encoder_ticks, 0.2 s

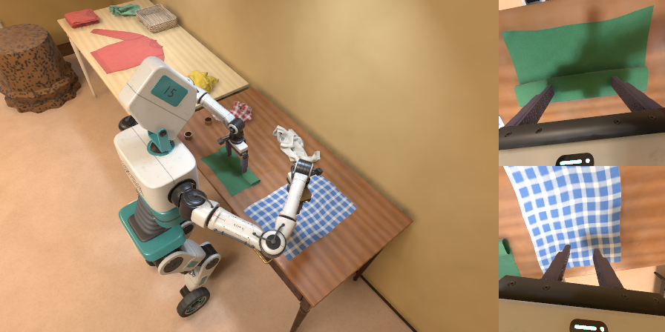R joints 75 67 -60 100 -93 107 51, 441 -386 932, 0 0 -100, -33 -94 0, 50. L joints 99 15 -111 91 -82 71 -109, 455 38 815, 1 0 -100, 3 100 0, 128. Torso joints 303. Base. Camera -217 -845 2118, 42 49 -77, 78 -62 3
2907,2809,1364,3186,995,3267,2623,50,3174,2223,782,3088,1119,2856,810,128,303,0,0,2048

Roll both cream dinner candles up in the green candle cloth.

2907,2808,1364,3186,995,3267,2623,50,3177,2230,779,3120,1113,2852,833,128,303,0,0,2048
